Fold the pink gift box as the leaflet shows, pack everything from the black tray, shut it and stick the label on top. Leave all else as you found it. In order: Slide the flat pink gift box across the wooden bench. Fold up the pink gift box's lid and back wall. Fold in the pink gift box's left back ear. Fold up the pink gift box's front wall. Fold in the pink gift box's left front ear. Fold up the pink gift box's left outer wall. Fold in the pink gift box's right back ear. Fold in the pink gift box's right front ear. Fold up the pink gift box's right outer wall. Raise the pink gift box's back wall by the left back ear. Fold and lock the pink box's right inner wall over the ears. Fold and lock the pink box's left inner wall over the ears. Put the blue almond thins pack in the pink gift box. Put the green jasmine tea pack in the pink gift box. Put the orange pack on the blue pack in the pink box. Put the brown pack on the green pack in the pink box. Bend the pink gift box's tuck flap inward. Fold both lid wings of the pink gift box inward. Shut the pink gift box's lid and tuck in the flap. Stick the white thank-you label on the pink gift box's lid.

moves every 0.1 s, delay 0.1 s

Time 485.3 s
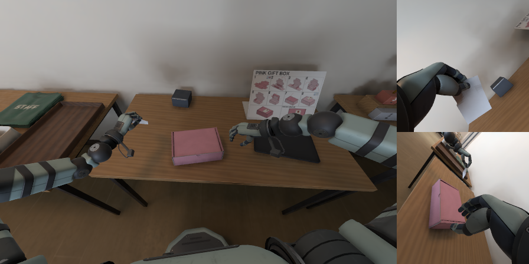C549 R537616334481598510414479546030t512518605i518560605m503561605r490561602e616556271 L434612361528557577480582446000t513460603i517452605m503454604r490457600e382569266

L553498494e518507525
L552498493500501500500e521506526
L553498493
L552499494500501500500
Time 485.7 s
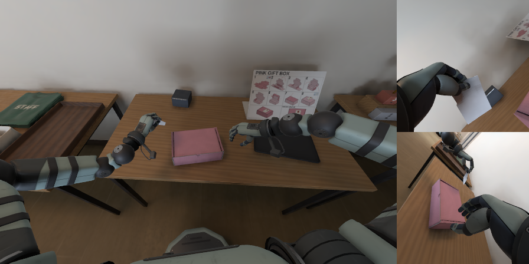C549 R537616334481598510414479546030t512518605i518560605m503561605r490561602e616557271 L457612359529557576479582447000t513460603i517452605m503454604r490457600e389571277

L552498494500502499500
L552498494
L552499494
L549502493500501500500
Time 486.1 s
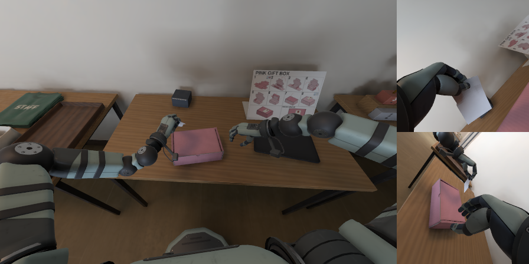C549 R537616334481598510414479546030t512518605i518560605m503561605r490561602e616557271 L479612357531557576478582447000t513460603i517452605m503454604r490457600e402574288

L543507494e533516518
L526515496t499477487i499522488
L509520497
L500514498
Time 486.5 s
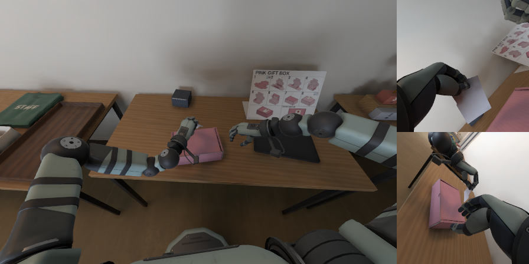C549 R537616334481598510414479546030t512518605i518560605m503561605r490561602e615556271 L496615355532557575478582447000t513460603i517452605m503454604r490457600e415579296

hold
L499500498
hold
hold
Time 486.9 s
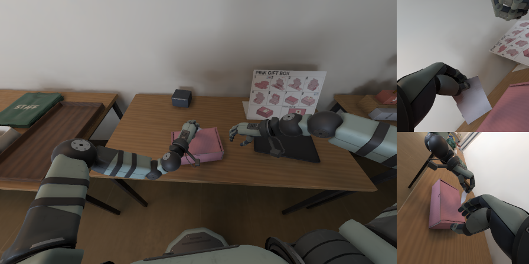C549 R537616334481598510414479546030t512518605i518560605m503561605r490561602e616556271 L496618355532557576478582447000t513460603i518453605m503454604r490457600e417582297

hold
hold
L498499499
L497500499
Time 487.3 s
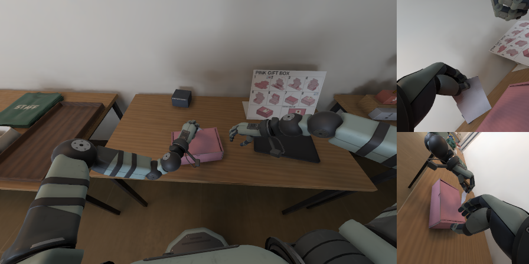C549 R537616334481598510414479546030t512518605i518560605m503561605r490561602e615557271 L496619355532557575478582447000t513460603i518453605m503454604r490457600e417582296

L498500499
hold
hold
L502507499500501500500t498477487r500501500
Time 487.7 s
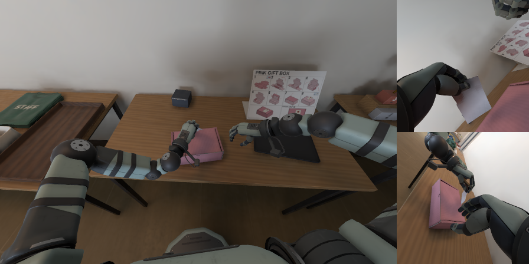C549 R537616334481598510414479546030t512518605i518560605m503561605r490561602e615556271 L496619355532557575478582447000t513460603i518453605m503454604r490457600e417582296

R498499500 L505515498500502500500
R493502507500497498500 L504521495500502500500
R485505516499494496500 L500521492500502500500
R475508526498490493500 L497522489500502500500t497479488i499519490m501506496
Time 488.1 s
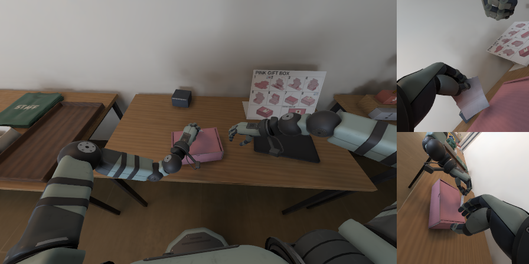C549 R536616335482598509413480545030t512518605i518560605m503561605r490561602e614555273 L497624355533558575477582447000t513461603i518453605m503454604r489456601e418586297

R468510534497487491500 L496521488t497485493i499515493m501504498
R464512537497486490500 L496520486501502500500e499520495
R463513538497486490500 L496519485e494522492
R462514535498486491500 L496518486500502500500t498484492e492523490
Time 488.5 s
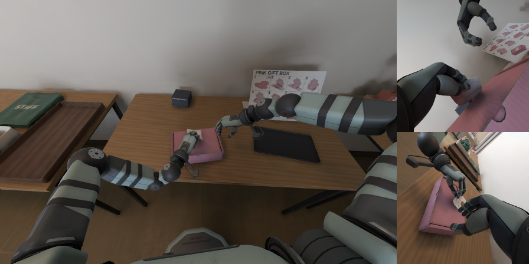C549 R526621349493600503405492530030t512518605i518560605m503561605r490561602e595546292 L497633350535557574475582448000t512462604i517454605m504454604r489456601e420593295

R459515530498487492500 L496517488500502500500e492521490
R458519517499492495500 L497510493e494513493
R457523505500497497500 L499503497
R466521498
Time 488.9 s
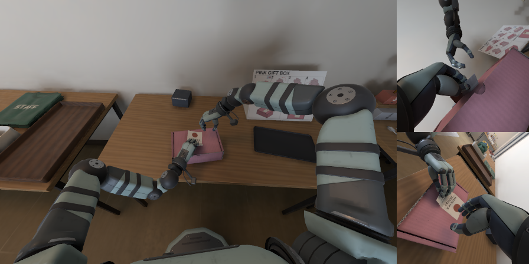C549 R510627361504600499401504513030t512518605i518560605m503561605r490561602e570549307 L496640346537557573474582449000t512462603i517454605m504454604r489456601e417601291

R476515496501500500500 L501499498
R487507497
hold
R500499499
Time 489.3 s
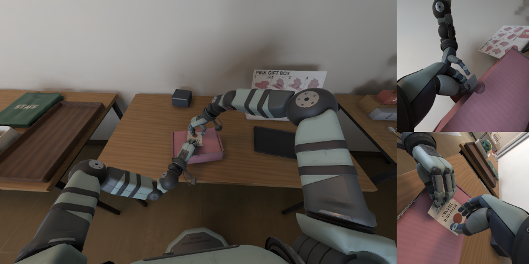C549 R499634360506600499401506512030t512518605i518560605m503561605r490561602e561553311 L496640346537557573474582449000t512462604i517454605m504454604r489456601e417602291

hold
hold
hold
L501499499
hold
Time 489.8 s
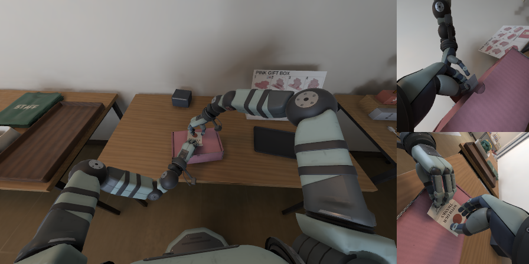C549 R498634361505600500401505512030t512518605i518560605m503561605r490561602e561553311 L496640346537557573474582449000t512462604i517454605m504454604r489456601e417602291

hold
hold
R500505498 L504500499500497500500
R500511498 L508500498500494500500e511515498
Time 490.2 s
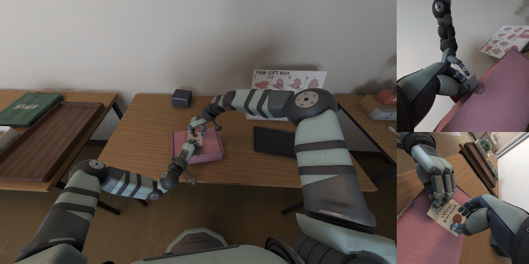C549 R498634361505600500401505512030t512518605i518560605m503561605r490561602e561553311 L496640346537557573474582449000t512462604i517454605m504454604r489456601e417602292

R500515498 L509500497500492500500e512521495
R500515498 L507500497500492500500e513520495
R499514497 L505500498500495500500t499484492m500503498r501503499
R499512497
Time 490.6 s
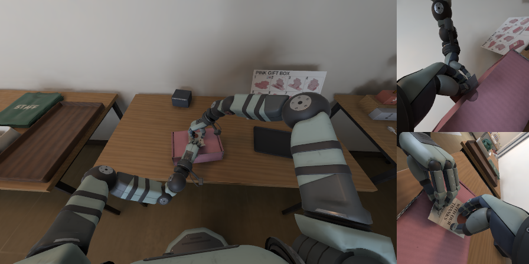C549 R498641360505600500401505512030t512518605i518560605m503561605r490561602e560556312 L499640345529557577480582446000t512462604i517454605m504454604r489456601e422609290

R499508498 Lt500481491r500501500
Ri500502501 L500499499500500500500t501477489i500517492m500503499
R501505498i500503501 Lt502474486i500519490m500503499r500501500
Rm500503501 Lt503473485m500504499
